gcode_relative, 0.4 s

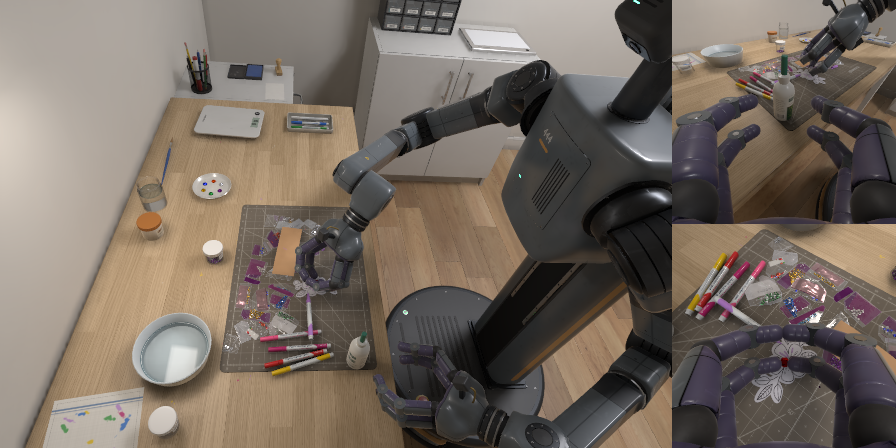R 581 47 36, 52 40 -76, 61 -79 0, 0, tips 22 -9 155, 22 7 156, -22 13 157, -22 -13 157. L 419 278 80, 70 -62 -34, -66 -75 0, 66, tips 22 43 176, 22 -42 176, -22 -42 176, -22 42 176. Camera 624 567 834, -11 -66 -74, -99 6 10

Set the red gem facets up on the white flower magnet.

T1 G91 G1 X0.9 Y-0.9 Z-13.9
T2 G91 G1 X45.4 Y-39.0 Z-25.3 A0.0 B0.0 C0.0 S66.0
